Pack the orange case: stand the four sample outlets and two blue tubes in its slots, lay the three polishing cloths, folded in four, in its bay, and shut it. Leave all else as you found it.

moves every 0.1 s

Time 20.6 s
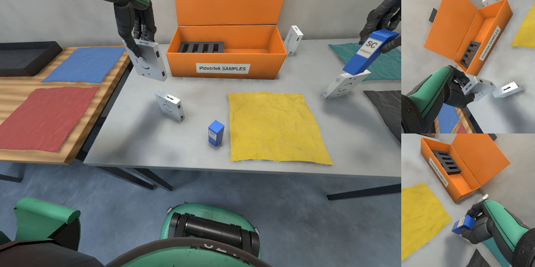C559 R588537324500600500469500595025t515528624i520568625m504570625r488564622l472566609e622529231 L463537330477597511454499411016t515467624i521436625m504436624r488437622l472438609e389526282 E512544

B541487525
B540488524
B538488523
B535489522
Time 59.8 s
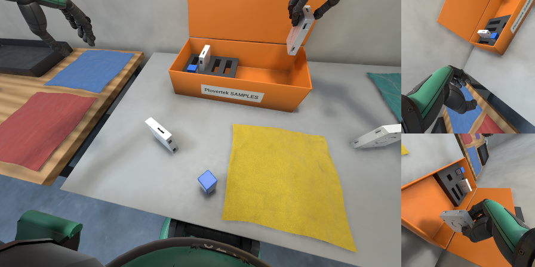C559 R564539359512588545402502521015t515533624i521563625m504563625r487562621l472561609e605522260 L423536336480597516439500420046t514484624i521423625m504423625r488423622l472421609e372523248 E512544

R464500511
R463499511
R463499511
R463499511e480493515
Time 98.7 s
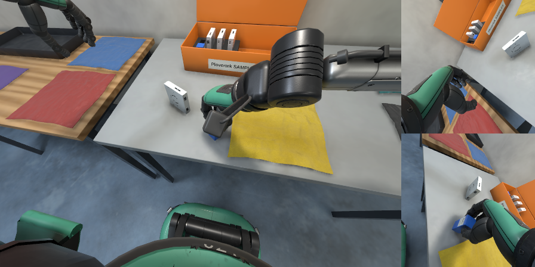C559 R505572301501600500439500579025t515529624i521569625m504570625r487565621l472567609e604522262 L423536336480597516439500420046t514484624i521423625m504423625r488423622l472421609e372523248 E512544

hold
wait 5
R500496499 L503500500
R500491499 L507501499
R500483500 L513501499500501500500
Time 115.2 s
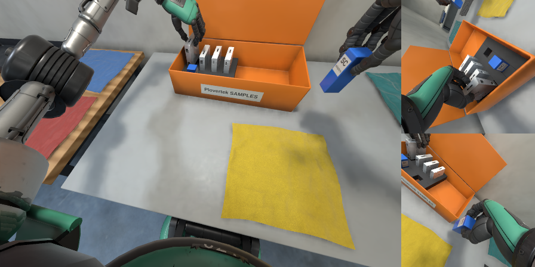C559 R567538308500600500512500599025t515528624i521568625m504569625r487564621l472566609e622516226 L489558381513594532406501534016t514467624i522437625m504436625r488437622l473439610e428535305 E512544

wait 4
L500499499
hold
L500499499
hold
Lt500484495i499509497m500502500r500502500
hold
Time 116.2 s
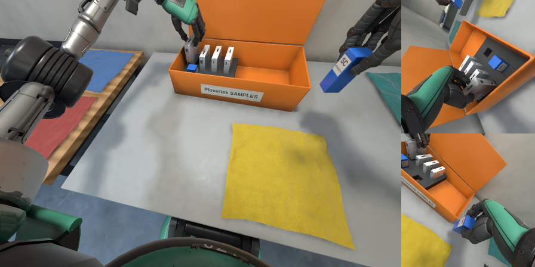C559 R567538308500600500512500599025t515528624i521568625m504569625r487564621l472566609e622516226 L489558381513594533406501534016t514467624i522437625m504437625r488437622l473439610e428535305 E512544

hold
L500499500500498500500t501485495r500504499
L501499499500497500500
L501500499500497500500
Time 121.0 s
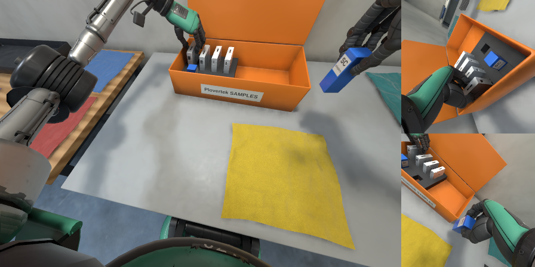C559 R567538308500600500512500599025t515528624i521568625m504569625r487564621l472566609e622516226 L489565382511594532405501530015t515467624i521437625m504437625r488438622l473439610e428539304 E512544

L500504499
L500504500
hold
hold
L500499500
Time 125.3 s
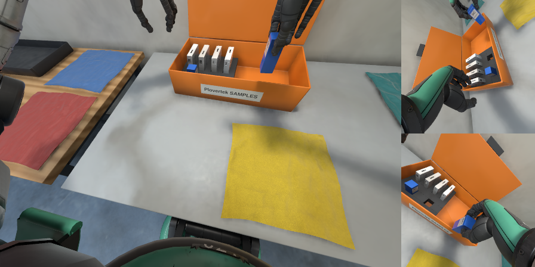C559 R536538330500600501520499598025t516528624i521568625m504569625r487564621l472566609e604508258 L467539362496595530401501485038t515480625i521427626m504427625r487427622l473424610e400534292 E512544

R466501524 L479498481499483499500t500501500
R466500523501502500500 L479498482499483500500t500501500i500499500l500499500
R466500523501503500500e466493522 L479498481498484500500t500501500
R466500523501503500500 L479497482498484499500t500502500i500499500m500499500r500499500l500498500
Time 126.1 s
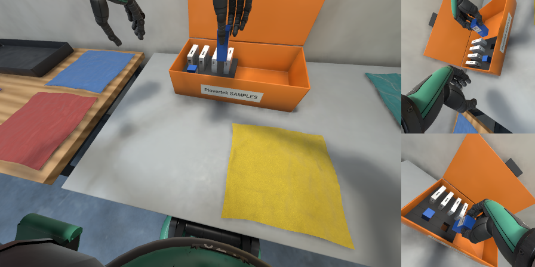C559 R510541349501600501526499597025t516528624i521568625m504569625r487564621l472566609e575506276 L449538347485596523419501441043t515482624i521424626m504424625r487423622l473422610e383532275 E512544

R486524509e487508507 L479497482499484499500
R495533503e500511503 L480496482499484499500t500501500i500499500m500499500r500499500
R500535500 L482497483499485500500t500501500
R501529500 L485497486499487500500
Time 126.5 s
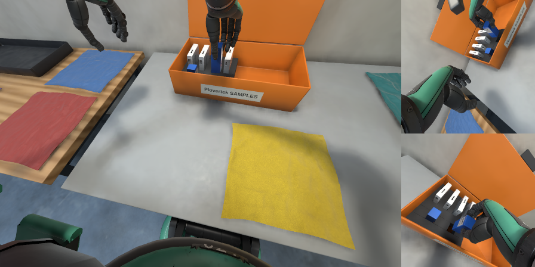C559 R507551350501600501527499596025t516528624i521568625m504569625r487564621l472566609e572510278 L442537340481596519432501427045t515483624i521423626m504423625r487423622l473421610e378528265 E512544

R500523499 L488499490499491500500
R500516499 L491499493499494500500
R500507500
R500502500 L499499498
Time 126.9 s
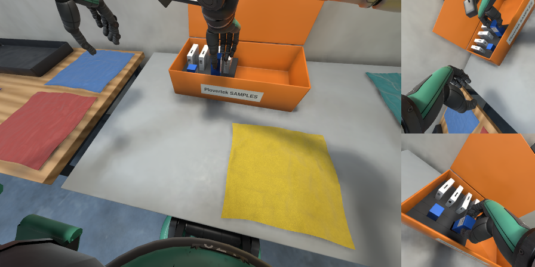C559 R507559351501600502527498596025t516528624i521568625m504569625r487564621l472566609e573513279 L438537337480597516439500421045t515483624i521423626m504423626r487422622l473421610e376527262 E512544

L500499500500500500500
L500499500
hold
R500500500t500513496i500490497
R500502500
R500503500500499501500
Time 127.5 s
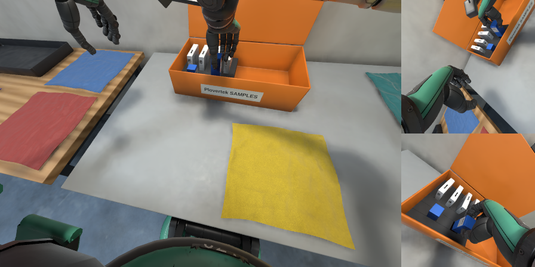C559 R507559351500600502527498596025t515528624i521568625m504569625r487564621l472566609e573514279 L438536337480597516439500421045t515483624i521423626m504423626r487422622l473421610e376527262 E512544

R500504500
R501503501
R501503501500499500500
R501502501
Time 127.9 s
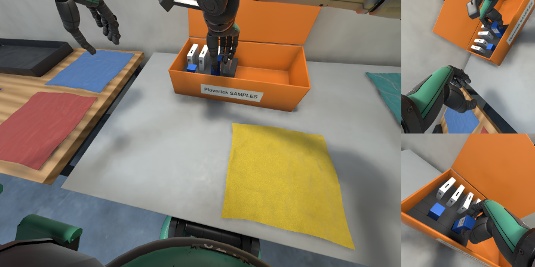C559 R507561351500600501525499597026t515528624i521568625m504569625r487564621l472566609e574515279 L438536337480597516439500421045t515483624i521423626m504423626r487422622l473421610e376527262 E512544

R500501500
hold
hold
R500499500500502501500
R499500500500504500500t502514496i500491498
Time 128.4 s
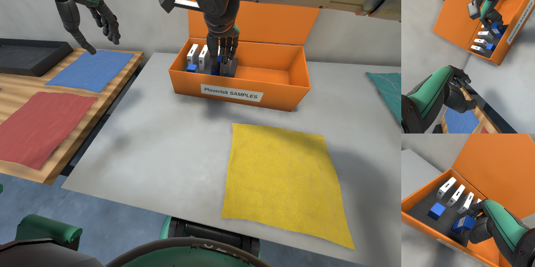C559 R507561351499600501526499597026t515528624i521568625m504569625r487564621l472566609e574515279 L438536337480597516439500421045t515483624i521423626m504423626r487422622l473421610e376527262 E512544

R499500500501504500500
hold
R500500499500501500500
hold
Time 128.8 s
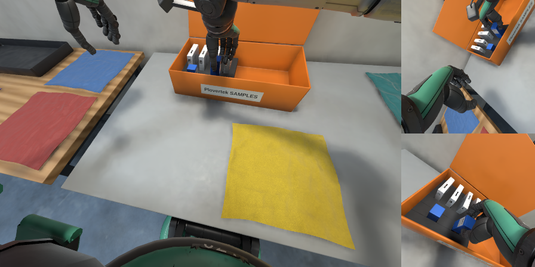C559 R507561351499600502529498596025t515528624i522568625m504569625r487564621l472566609e573515279 L438536337480597516439500421045t515483624i521423626m504423626r487422622l473421610e376527262 E512544

R500501500
R500501500
R500502500
R500502499
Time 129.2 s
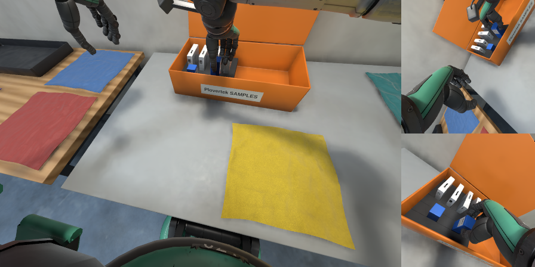C559 R507562351499600502530499596025t515528624i522568625m504569625r487564621l472566609e573515279 L438536337480597516439500421045t515483624i521423626m504423626r487422622l473421610e376527262 E512544

R500502499
R500502500
R500503500
R500499500
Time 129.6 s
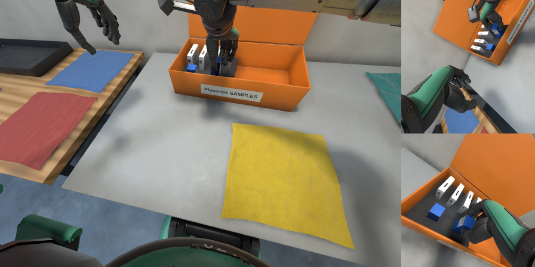C559 R507562351499600502530498596025t515528624i522568625m504569625r487564621l472566609e573516279 L438536337480597516439500421045t515483624i521423626m504423626r487422622l473421610e376527262 E512544

R500499499
hold
hold
hold
hold
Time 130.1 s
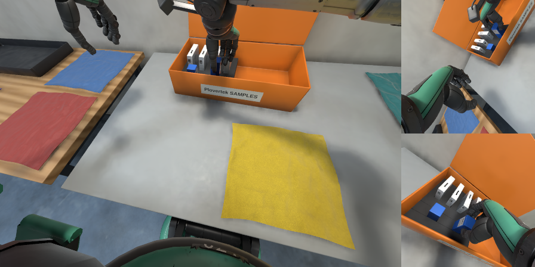C559 R507562351499600502530499596025t515528624i522568625m504569625r487564621l472566609e573516279 L438536337480597516439500421045t515483624i521423626m504423626r487422622l473421610e376527262 E512544

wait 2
R501499500
hold
R501499500t503513496
hold
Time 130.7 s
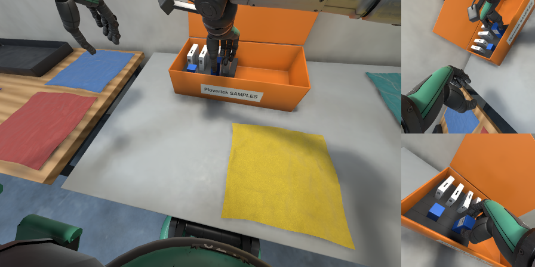C559 R508562351499600502530499596025t516528624i522568625m504569625r487564621l472566609e573516279 L438536337480597516439500421045t515483624i521423626m504423626r487422622l473421610e376527262 E512544

R500500500
R500501500
R500502500
R500502500t500513497
R500503500
R500500500
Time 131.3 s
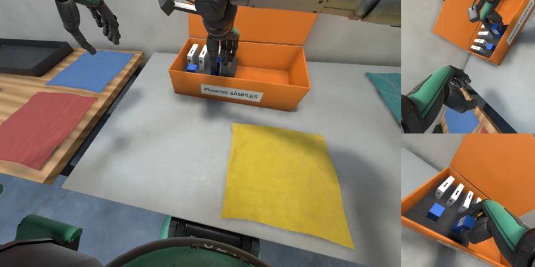C559 R508562351499600502530498596025t516528624i522568625m504569625r487564621l472566609e573516279 L438536337480597516439500421045t515483624i521423626m504423626r487422622l473421610e376527262 E512544

hold
hold
hold
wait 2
R500499500
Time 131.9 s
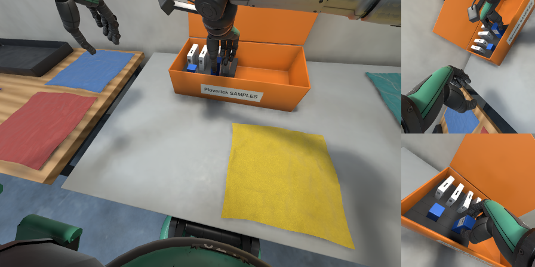C559 R508562351499600502530499596025t516528624i522568625m504569625r487564621l472566609e573516279 L438536337480597516439500421045t515483624i521423626m504423626r487422622l473421610e376527262 E512544

R500498499
hold
R501498499
hold
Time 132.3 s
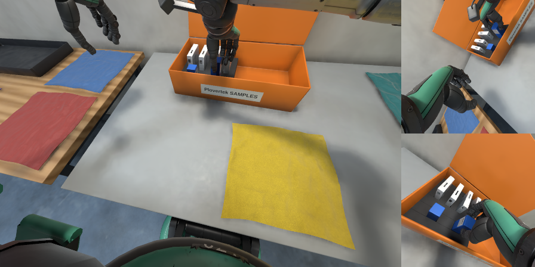C559 R508562351499600502530499596026t516528624i522568625m504569625r487564621l472566609e573516279 L438536337480597516439500421045t515483624i521423626m504423626r487422622l473421610e376527262 E512544

hold
hold
hold
R501500500
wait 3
R500500500
R500501500
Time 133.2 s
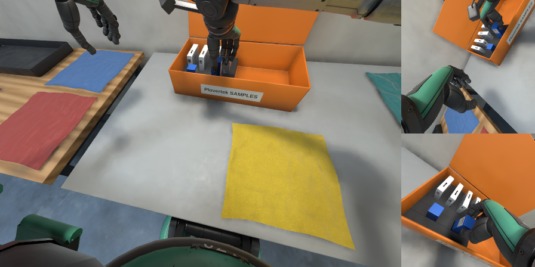C559 R508562351499600502530499596026t516528624i522568625m504569625r487564621l472566609e573516279 L438536337480597516439500421045t515483624i521423626m504423626r487422622l473421610e376527262 E512544

R500502500
hold
R500501500
R500502500
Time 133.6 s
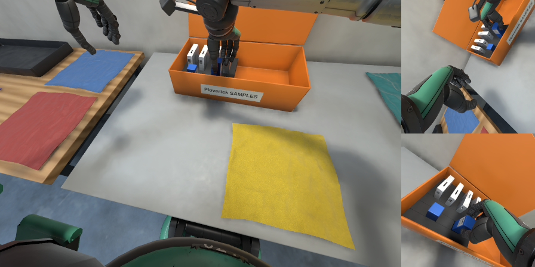C559 R508563351499600502530499596026t516528624i522568625m504569625r487564621l472566609e573516279 L438536337480597516439500421045t515483624i521423626m504423626r487422622l473421610e376527262 E512544

hold
R500502499
R500503499
R500504500
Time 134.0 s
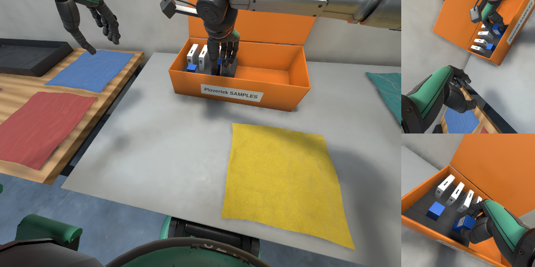C559 R508564351499600502529499596026t516528624i522568625m504569625r487564621l472566609e573517279 L438536337480597516439500421045t515483624i521423626m504423626r487422622l473421610e376527262 E512544

R500504500
R500504500
R500505500
R501505500
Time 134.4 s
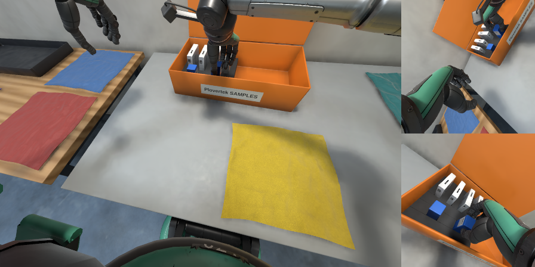C559 R508566351499600502530499596026t516528624i522568625m504569625r487564621l472566609e573518279 L438536337480597516439500421045t515483624i521423626m504423626r487422622l473421610e376527262 E512544

R500506500
R500506499
R500505499
R500504500
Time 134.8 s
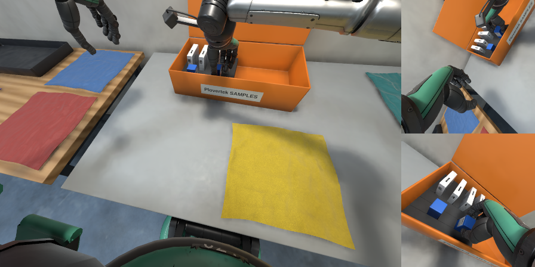C559 R508568351499600502530499596026t516528624i522568625m504569625r487564621l472566609e574519279 L438536337480597516439500421045t515483624i521423626m504423626r487422622l473421610e376527262 E512544

R500504500
R500504500
R500504500
R500503500
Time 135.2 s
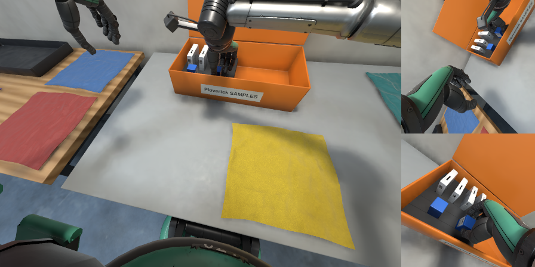C559 R508570351499600502530499596026t516528624i522568625m504569625r487564621l472566609e574520280 L438536337480597516439500421045t515483624i521423626m504423626r487422622l473421610e376527262 E512544

R500502500
R500501499
R500501499
hold
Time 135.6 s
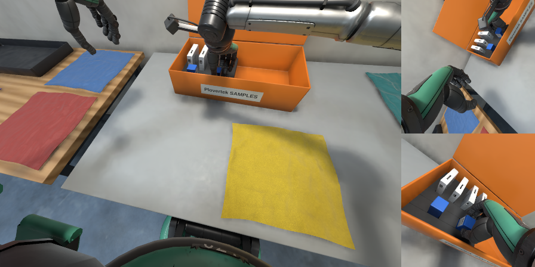C559 R508571351499600502530498596026t516528624i522568625m504569625r487564621l472566609e574520280 L438536337480597516439500421045t515483624i521423626m504423626r487422622l473421610e376527262 E512544

R500500500
hold
Rt501510498i499492498m500497499
Rt500503499i500497499m500499499
Rt500499500i500501500m500501500r500501500l500501500
Rt500499500i500502500r500502500l500502500
Rt500499500i500502500m500502500r500503500l500503500
Rt500498500i500502500m500503500r500503500l500503500
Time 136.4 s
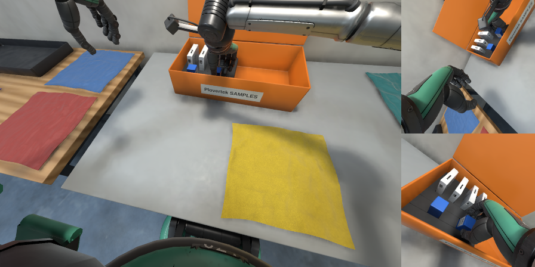C559 R508571351499600502530499596029t516526624i521570625m504571625r487566621l472568609e574520280 L438536337480597516439500421045t515483624i521423626m504423626r487422622l473421610e376527262 E512544

Rt500496500i500503500m500504500r500504500l500504500
Rt500495500m500502500r500505500l500505500
Rr500505500l500506500
Rr500504500
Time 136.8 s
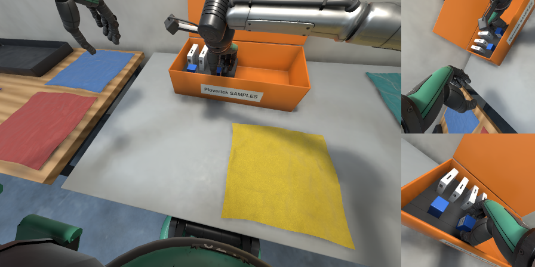C559 R508571351499600502530499596037t515522624i521573625m504574625r487572622l472574609e574520280 L438536337480597516439500421045t515483624i521423626m504423626r487422622l473421610e376527262 E512544

hold
hold
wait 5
R500496500
R500491500
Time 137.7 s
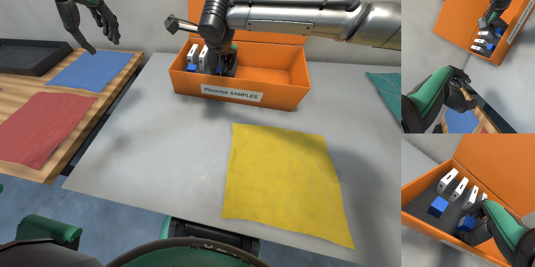C559 R508571351499600502530499596038t515521624i521573625m504574625r487574622l472576609e574520280 L438536337480597516439500421045t515483624i521423626m504423626r487422622l473421610e376527262 E512544

R500485500
R500482500
R500478500e499487498
R500475499
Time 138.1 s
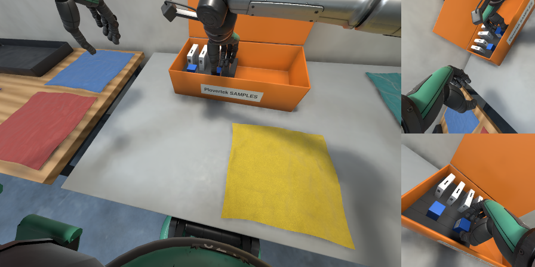C559 R508564351499600502530499595038t515521624i521573625m504574625r487574622l472576609e573517279 L438536337480597516439500421045t515483624i521423626m504423626r487422622l473421610e376527262 E512544

R500471499
R500472500
R500481500
R500492500
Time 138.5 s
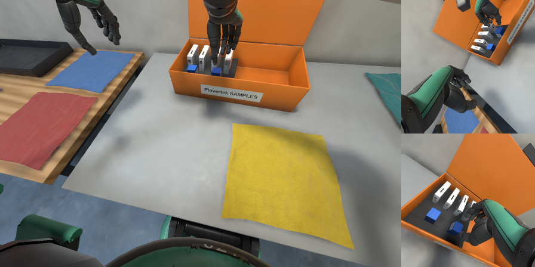C559 R508554352499600502530498596038t515521624i521573625m504574625r487574622l472576609e573513279 L438537337480597516439500421045t515483624i521423626m504423626r487422622l473421610e376527262 E512544

hold
R500500500
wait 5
R501497497t500499500i500501500r500501500l501501500 L505500499r500501500
R502492494t500497500i500503500m500502500r500503500l501503500 L510501497499500499500r500500499l500499500
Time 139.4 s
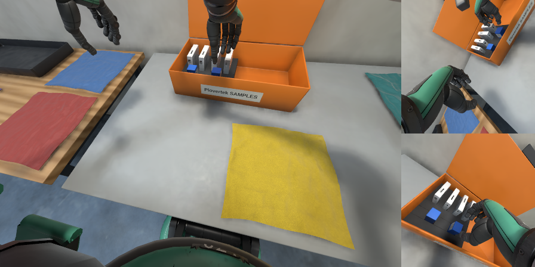C559 R508554351499600502530499596038t515521624i521573625m504574625r487574622l472576609e573513279 L438537337480597516439500421045t515483624i521423626m504423626r487422622l473421610e376527262 E512544

R504486489 L518503495499499498500
R508483485t500497500m500503500l500502500 L524504494498499497500t500501500i500499500m500498500r500498500l500498500
R514485479500496500500t500497500i499502500r500502500l500502500 L530506493497498497500
R521490475499492500500t500497500i499502500m500502500r500502500l500502500e532494485 L535507492497498496500t500502500i500498500m500498500r500498500
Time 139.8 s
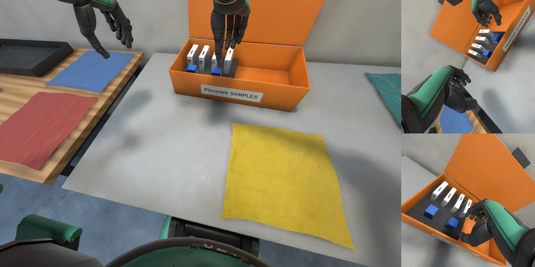C559 R510548347499600502529498596044t515518624i521576625m504576625r487577622l473579609e578510276 L446538335483598513440500420046t515484624i521423626m504422626r487422621l473419610e379529268 E512544

R526496473499490500500i500502500m500502500l500502500 L538508491497498496500r500499500
R529498472499490500500t500498500i500502500m500503500r500502500l500502500 L539507490497498496500t500502500i500498500m500498500r500498500l500498500
R529500471499490500500t500498500i500502500 L538507491497498496500t500502500
R529501471499489500500t500497500i500503500m500502500r500503500l500502500 L538507491498498496500t500502500i500498500r500498500
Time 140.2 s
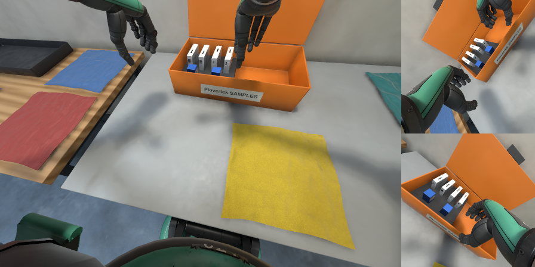C559 R520547335499600502516499599049t515515624i521579625m504579625r487579621l473581610e594511267 L461541331488599508443500418050t515485624i521421626m504420626r487420622l473418610e385533278 E512544

R529501472499489500500t500498500i500502500l500502500 L538508491497499496500t500502500m500499500l500499500e518505522
R529501472499489500500t500498500i500502500m500502500r500503500l500503500 L537507490497499495500t500502500i500498500m500498500r500498500l500498500
R529501471499490500500 L537507491497498495500
R529501472499490500500t500498500i500502500m500502500r500502500l500502500e529506464 L537508491498498496500t500502500i500498500m501498500r500498500l500498500
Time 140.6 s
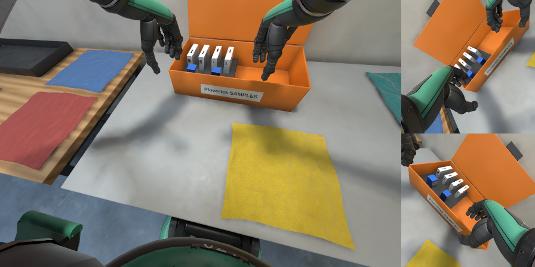C559 R534547322499600501499499600054t515512624i521581625m504582625r487583621l473585610e608514255 L478545327495600504445500417055t514488624i521419626m503418626r487417621l472415610e393535286 E512544

R526500475499491500500 L533507492498498497500
R522500479499492500500t500498500 L528506493498499497500m500499500
R515501484499494500500i500501500m500501500 L520504495498499497500
R510500490499496500500 L513503497
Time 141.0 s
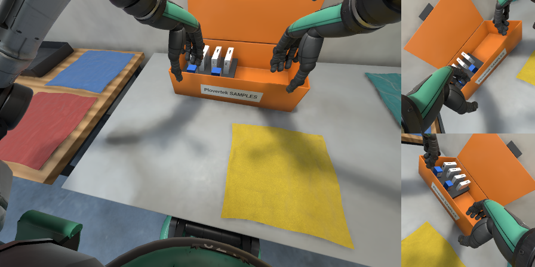C559 R543548314499600501488499599057t515510624i521583625m504583625r487584621l472586610e616517242 L490547324499600500446500416057t514489625i521417626m504417625r487416621l472414610e401537293 E512544

R505500495 L506501498
hold
hold
hold
B498498500
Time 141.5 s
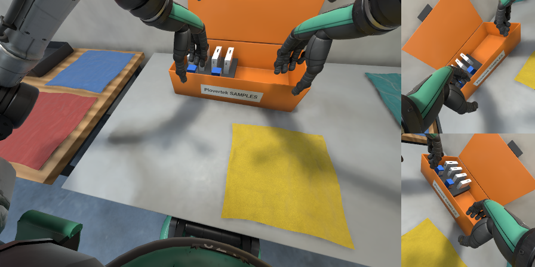C559 R544548312499600500486500599058t515510624i521583625m504583625r487584621l472586610e618518240 L492548324500600500447500415057t514489625i521417626m504417625r487416621l472414610e403537294 E512544

B493493500
B484485500
B476477500
B468470500
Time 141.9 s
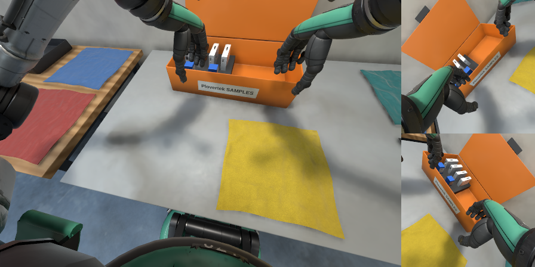C559 R544548312500600499486501599058t515510624i521583625m504583625r487584621l472586610e618517240 L492548324500600500447500415057t514489625i521417626m504417625r487416621l472414610e403537293 E512544

R502498496 B463465501
B460462501
B459461501
B459462500
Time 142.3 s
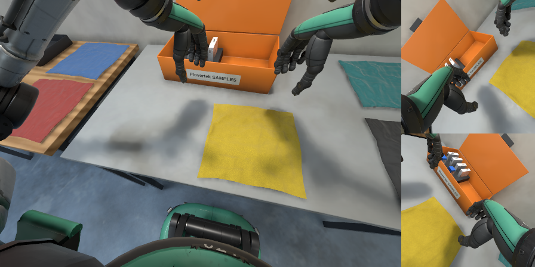C559 R544548312499600500486500599058t515510624i521583625m504583625r487584621l472586610e618518241 L491548324500600500447500415057t514489625i521417626m504417625r487416621l472414610e403537294 E512544

B461463500
B465467500
L500500501 B471472500
B478480500
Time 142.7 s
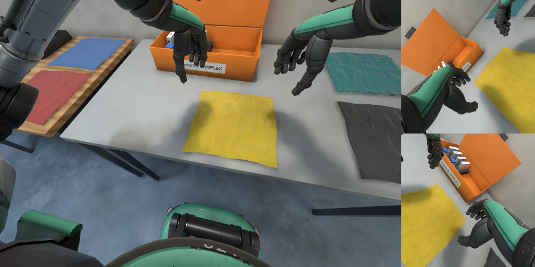C559 R544548312499600500487500599058t515510624i521583625m504583625r487584621l472586610e618518239 L491548324499600500447500415057t514489625i521417626m504417625r487416621l472414610e403537293 E512544

B487488500
hold
hold
hold
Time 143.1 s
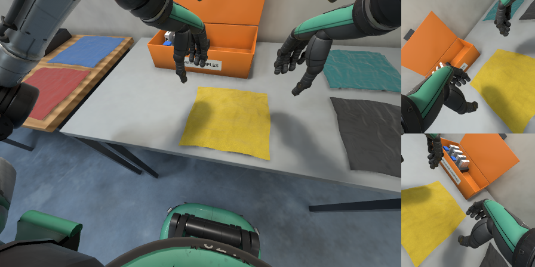C559 R544548312499600500487500599058t515510624i521583625m504583625r487584621l472586610e618518241 L492548324499600500447500415057t514489625i521417626m504417625r487416621l472414610e403537294 E512544

hold
hold
hold
hold
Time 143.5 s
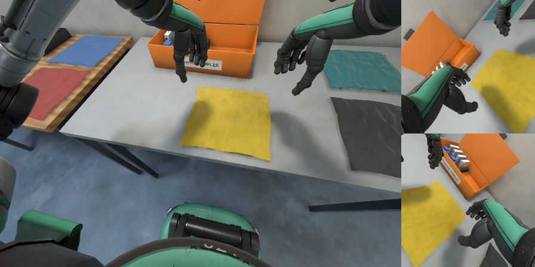C559 R544548312499600500487500599058t515510624i521583625m504583625r487584621l472586610e617518241 L492548324500600500447500415057t514489625i521417626m504417625r487416621l472414610e403537294 E512544

hold
E496498
E480490
E460480
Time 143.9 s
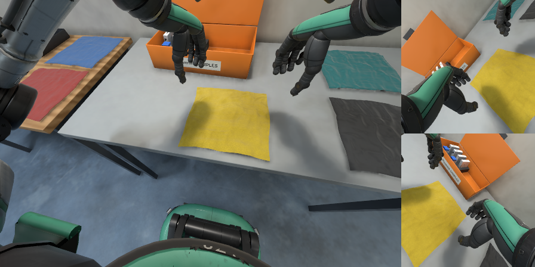C559 R543548313499600500485500599058t515510624i521583625m504583625r487584621l472586610e617518242 L490548324500600500448500415057t514489625i521417626m504417625r487416621l472414610e402537292 E511543

E448474
E456479
hold
hold
